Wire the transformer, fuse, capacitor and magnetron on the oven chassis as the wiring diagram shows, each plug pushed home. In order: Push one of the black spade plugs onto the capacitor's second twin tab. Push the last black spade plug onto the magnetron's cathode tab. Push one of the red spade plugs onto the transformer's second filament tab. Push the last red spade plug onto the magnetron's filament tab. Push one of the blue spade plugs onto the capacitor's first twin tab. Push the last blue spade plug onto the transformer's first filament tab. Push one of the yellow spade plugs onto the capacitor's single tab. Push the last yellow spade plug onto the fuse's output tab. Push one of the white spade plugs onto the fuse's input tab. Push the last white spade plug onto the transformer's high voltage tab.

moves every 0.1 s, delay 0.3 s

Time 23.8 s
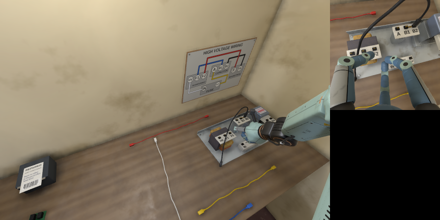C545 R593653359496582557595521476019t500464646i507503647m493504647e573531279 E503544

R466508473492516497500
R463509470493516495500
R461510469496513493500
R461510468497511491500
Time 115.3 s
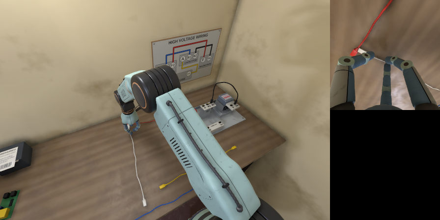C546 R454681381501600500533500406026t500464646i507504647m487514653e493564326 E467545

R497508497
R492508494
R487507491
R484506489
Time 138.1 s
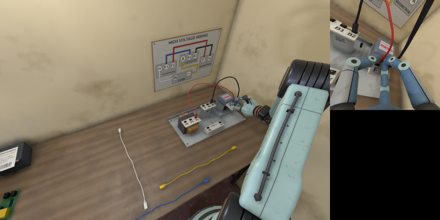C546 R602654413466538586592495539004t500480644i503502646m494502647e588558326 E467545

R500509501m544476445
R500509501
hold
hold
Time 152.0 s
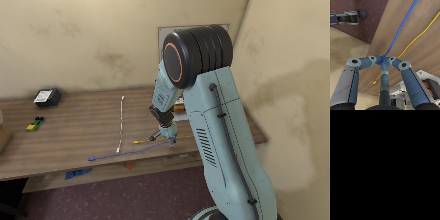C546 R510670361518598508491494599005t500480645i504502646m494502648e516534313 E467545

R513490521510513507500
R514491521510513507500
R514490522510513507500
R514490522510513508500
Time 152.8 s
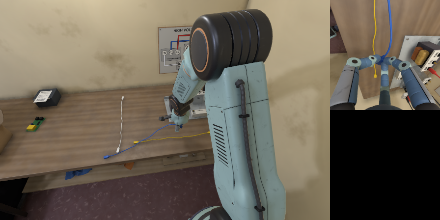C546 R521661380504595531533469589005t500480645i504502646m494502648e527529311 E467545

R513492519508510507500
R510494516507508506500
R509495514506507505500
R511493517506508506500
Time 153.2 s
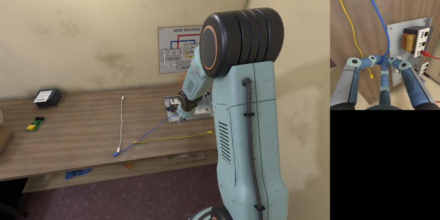C546 R527657390500590543553463576005t500480645i504502646m494502648e531530312 E467545

R514492521508510508500
R516491524509510510500
R517491526510510510500
R517491526510511510500
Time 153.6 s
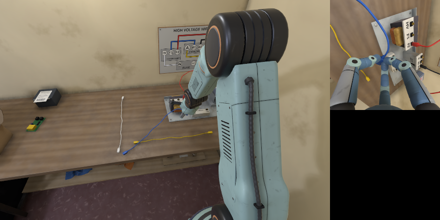C546 R531654397499585552566461565005t500480645i504502646m494502648e533530314 E467545

R517491526510511511500t500529483i465480463m538479460
R517490527510510511500t500527484i466481466m537480463
R517491527510509511500t500529483i465480463m538479460
R517491527511509511500t500527484i466481466m537480463
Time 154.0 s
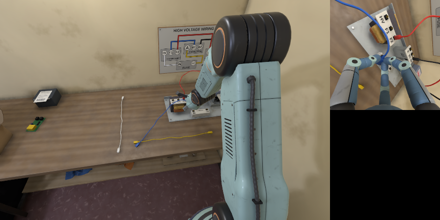C546 R538650409496577564581465548005t500480645i504502646m494502648e538533317 E467545

R517492527511509511500t500529483i465480463m538479460
R517492529511508512500
R517493529511507512500t500532479i462478457m541477453
R517494529512507512500t500529483i465480463m538479460
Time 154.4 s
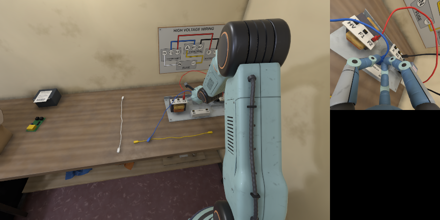C546 R545646421494565576591473530005t500480645i504502646m494502648e542537322 E467545

R517496529512507513500t500532479i462478457m541477453
R515500528510505512500t500535476i460477451m543476447
R511506525508503510500t500537474i459476447m544475443
R507511519506502507500t500536474
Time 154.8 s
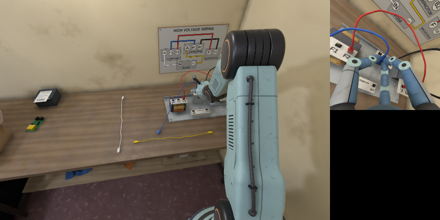C546 R552643433492552585597485518005t500480645i504502646m494502648e546542327 E467545

R503514513503501503500
R500511507501500501500t500535476i461477451m543476447
R499505502t500530482i464479461m540478457
Rt500526485i467481467m537480463
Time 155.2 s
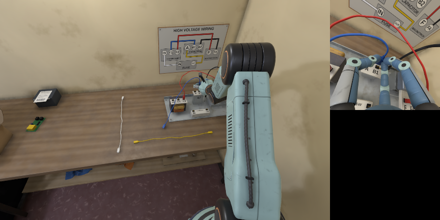C546 R557645445490540591599499511004t500480645i503502646m494502647e550553335 E467545

R500500500
hold
hold
hold
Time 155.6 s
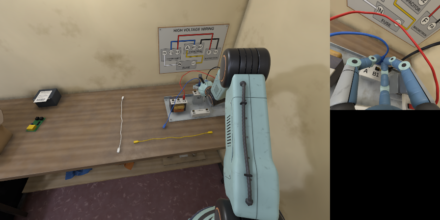C546 R557648446490539591599500511005t500480645i503502646m494502648e550555336 E467545

hold
hold
hold
R504507499
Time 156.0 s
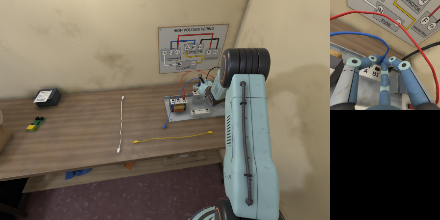C546 R557648446490539591599500511005t500480645i503502646m494502648e550555336 E467545

R508513498
R507513500
R503510502
R501507503
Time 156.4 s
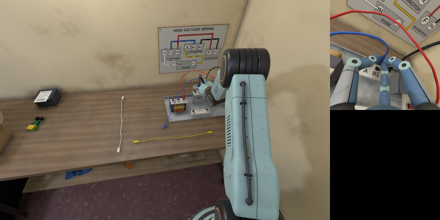C546 R558650446490539591599500511005t500480645i503502646m494502648e551556337 E467545

R501505503
R501503503
R500504501t500530481i464479460m540478456
R500505499t500534478i461477454m543476450
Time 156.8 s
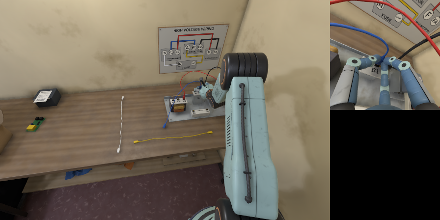C546 R559653447490539591599500511005t500480645i503502646m494503648e552559339 E467545

R500505497t500536474i459476447m544475443
R500505498
hold
hold
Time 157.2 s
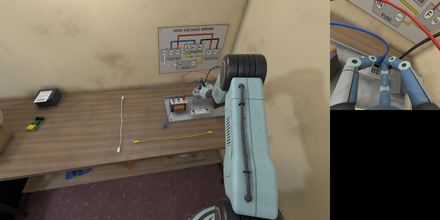C546 R559654447490539592599500511004t500480645i503502646m494502647e552560340 E467545

hold
hold
hold
hold
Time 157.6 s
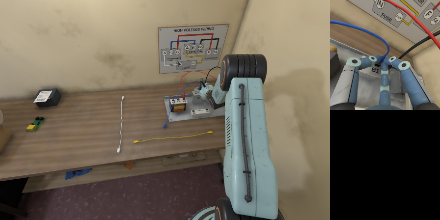C546 R559654447490538592599500511004t500481645i503502646m495502647e552560340 E467545

R500505499
R500506499
R500508500
hold
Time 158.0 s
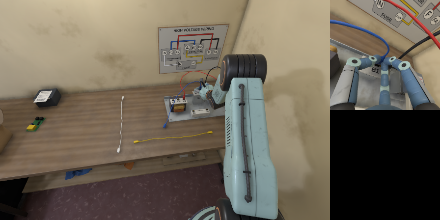C546 R559654447490538592599500511004t500481645i503502646m495502647e552560340 E467545

R500509500
R500510500
R500511500
hold
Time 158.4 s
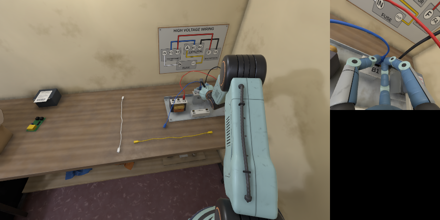C546 R559654447489538592599500511004t500481645i503502646m495502647e552561340 E467545

hold
R500511500498502500500
R500511499498503500500
R499511499498503499500
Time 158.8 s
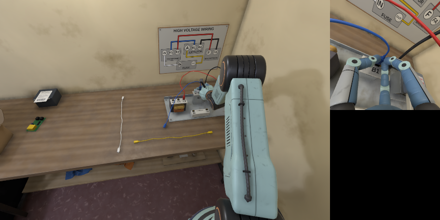C546 R559654447489538592599500512004t500481645i504502646m495502647e552561340 E467545

R499511499498503499500
R500512500
R500512500498501500500
hold
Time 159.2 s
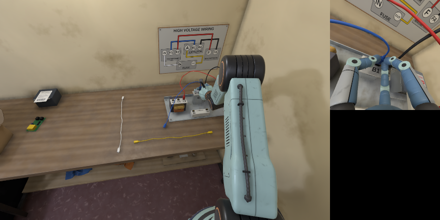C546 R559655447493537592600500508004t500481644i504502646m495503647e551561340 E467545

hold
R500512500498501499500
hold
R499512500497501499500
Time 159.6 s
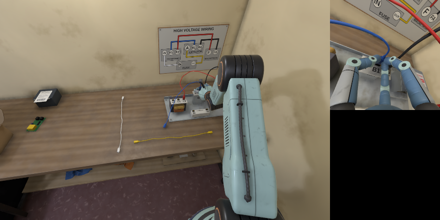C546 R559655447494537593600501507004t500481644i504502646m495503647e551561341 E467545

R500513500497502499500
R500514500
hold
R500514501
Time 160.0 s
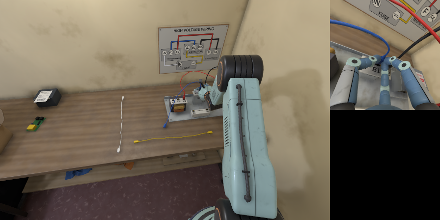C546 R559655447495537593600500505004t500481644i504502646m495503647e550561341 E467545

hold
hold
R500514500
R500514499
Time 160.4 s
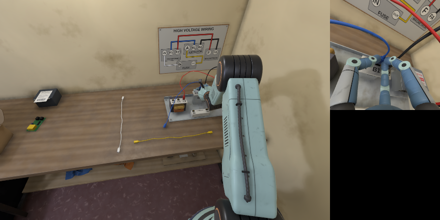C546 R559655447496537593600500504004t500481644i504502646m495503647e550561341 E467545

R500515500
hold
R500516501
hold
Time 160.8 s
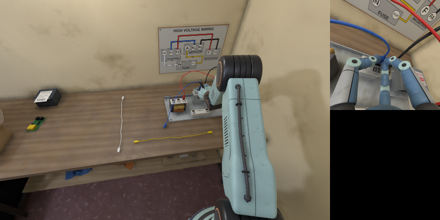C546 R559655447496537593600500504004t500481644i504502646m495503647e550561341 E467545

Rm543475444
hold
hold
R500515500497501499500
